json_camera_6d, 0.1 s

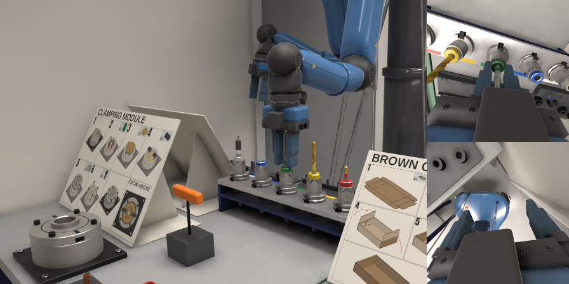R 162 -166 1680, -13 98 17, -24 -20 95, 94. L 164 40 1043, 5 98 21, -71 -11 70, 23. Base. Camera 427, -5 -98 -21
{"right": {"position": [0.162, -0.166, 1.680], "rotation": [-0.963, -0.084, -0.258, -0.238, -0.197, 0.951], "gripper": 0.094}, "left": {"position": [0.164, 0.040, 1.043], "rotation": [-0.706, 0.180, -0.685, -0.707, -0.115, 0.698], "gripper": 0.023}, "base": [0.000, 0.000, 0.000]}

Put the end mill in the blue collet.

{"right": {"position": [0.162, -0.166, 1.680], "rotation": [-0.963, -0.084, -0.258, -0.238, -0.196, 0.951], "gripper": 0.094}, "left": {"position": [0.177, 0.031, 1.055], "rotation": [-0.706, 0.180, -0.685, -0.707, -0.115, 0.698], "gripper": 0.026}, "base": [0.000, 0.000, 0.000]}
